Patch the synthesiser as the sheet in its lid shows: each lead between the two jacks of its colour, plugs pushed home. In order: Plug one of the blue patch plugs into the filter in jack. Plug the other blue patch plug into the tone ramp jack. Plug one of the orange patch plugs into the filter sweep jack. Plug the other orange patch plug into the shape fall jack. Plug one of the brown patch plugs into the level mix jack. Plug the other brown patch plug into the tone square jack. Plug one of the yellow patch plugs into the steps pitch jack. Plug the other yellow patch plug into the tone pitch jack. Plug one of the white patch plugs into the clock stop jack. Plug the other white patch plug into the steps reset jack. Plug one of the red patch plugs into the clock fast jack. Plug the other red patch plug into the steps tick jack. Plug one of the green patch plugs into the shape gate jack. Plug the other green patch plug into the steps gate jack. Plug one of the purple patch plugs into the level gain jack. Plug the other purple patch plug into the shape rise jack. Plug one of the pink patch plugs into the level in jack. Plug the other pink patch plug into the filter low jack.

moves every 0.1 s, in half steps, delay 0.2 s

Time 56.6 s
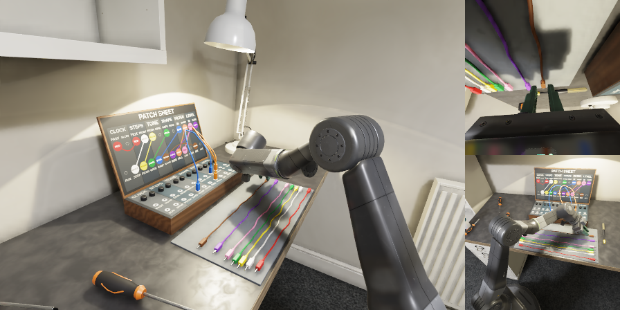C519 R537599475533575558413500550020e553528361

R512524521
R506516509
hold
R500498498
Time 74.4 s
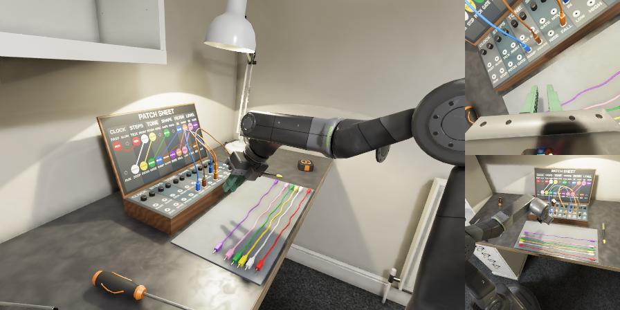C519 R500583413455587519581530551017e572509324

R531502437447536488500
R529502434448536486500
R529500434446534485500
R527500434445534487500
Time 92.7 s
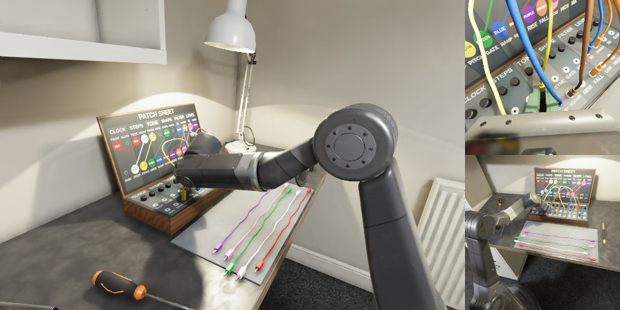C519 R466590435471572563591500541010e544520337

R502504502498500498510
R502502500498500498504
R504498499
R509482483
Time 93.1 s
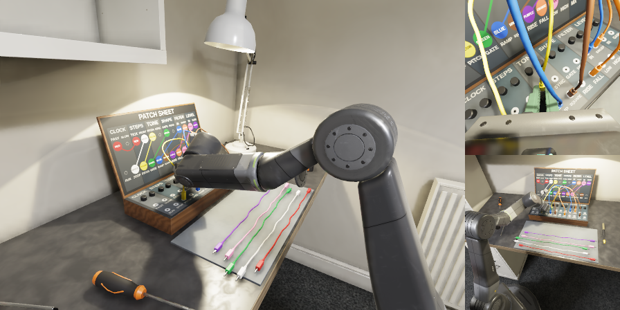C519 R466590435472572563591500541010e545520336

R519460463498500500507
R533436437496502501500
R543432423487506502500
R555458417469516500500
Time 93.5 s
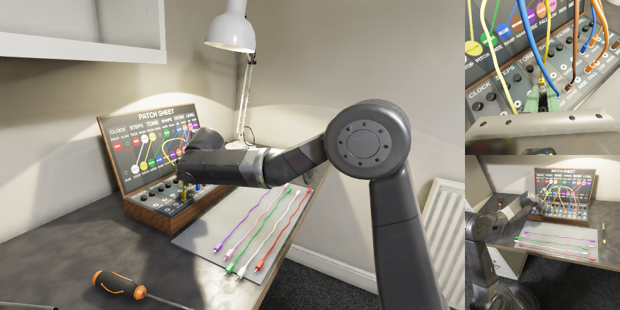C519 R469585430472573563591500541014e548518334

R563490418453522501500
R563510418445526502500
R562512420443526501500
R562514422441528501500
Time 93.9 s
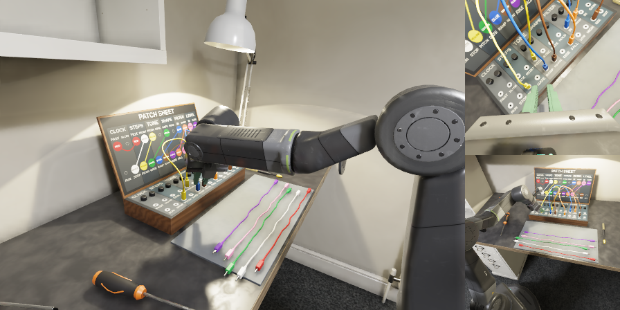C519 R480578413477586546595510529017e559512324

R562512422440528503500
R560512422442528503500
R560510422443526501500
R560508422441526501500
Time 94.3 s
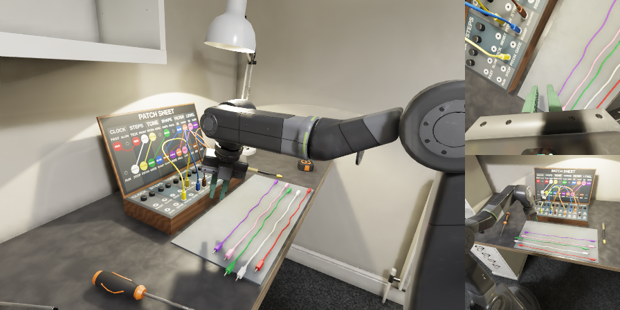C519 R493581396482598512598518503017e565510322

R558508422441528501500
R555510425443528501500
R553516429442526503500
R547538438444526503500
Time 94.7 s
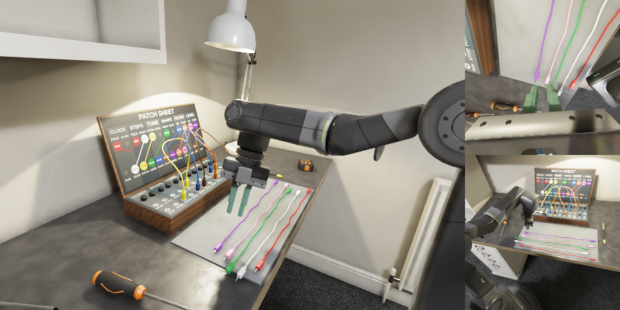C519 R505583380479595475596515477017e571508321

R536560450449524502500
R523564468461518501500
R509554485476512499500
R503532494488506500500
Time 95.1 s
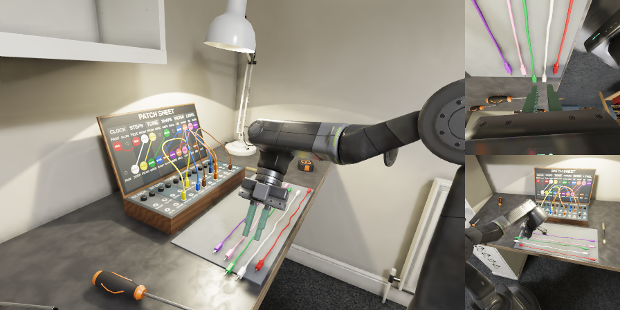C519 R514592368470579446590504456017e573508323

hold
hold
hold
R491502484
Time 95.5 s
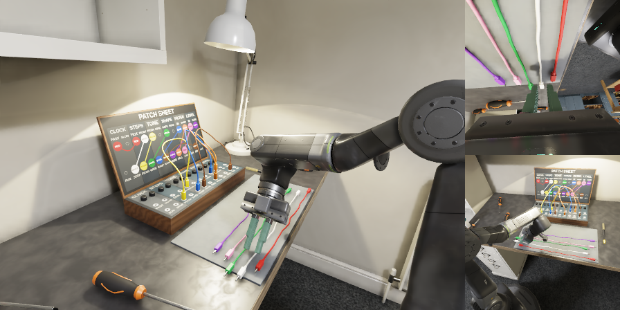C519 R515598367468574441588500453017e571510328

R481506470
R477512463500502500500
R478516465
R483522470
R488524477
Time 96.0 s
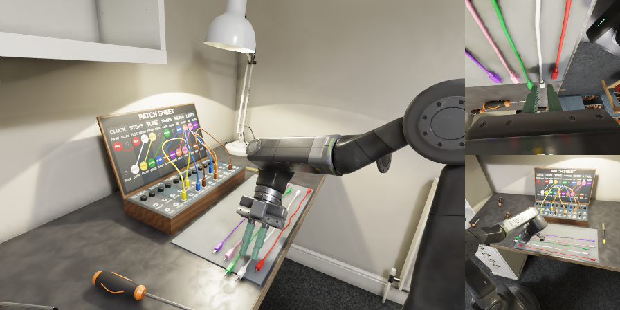C519 R511600362468574441588500452017e571509326

R494516487
hold
hold
R500500500500502500483
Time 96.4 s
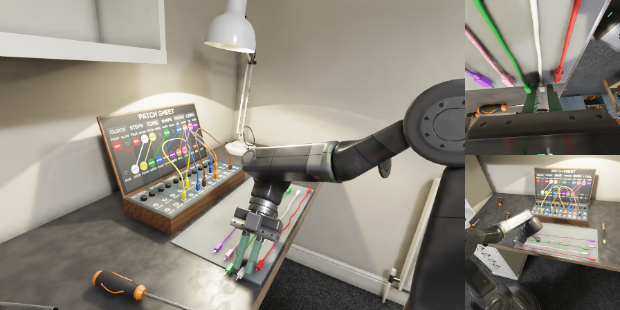C519 R508604357468574441588500452017e570509325

hold
hold
hold
hold
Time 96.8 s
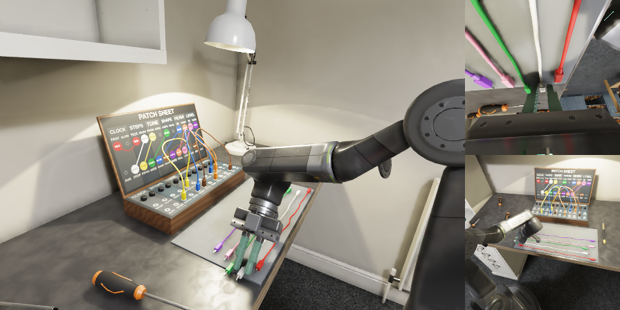C519 R508604357468574442587500451017e570509325

hold
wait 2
R502486500512492502500
R502474502523482507500
R503460505535474509500
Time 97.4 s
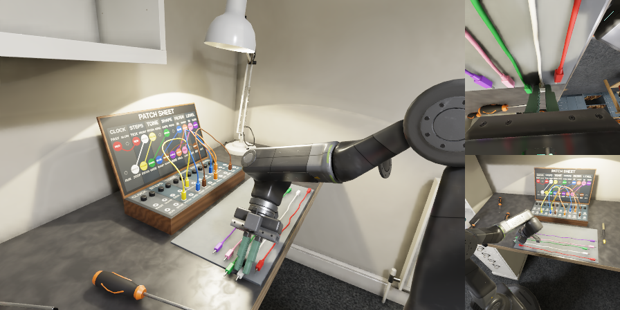C519 R508604357468575442588500452010e570509325

R503450507542468512500
R501442506548464513500
R501442506550464514500
R500442508550464514500
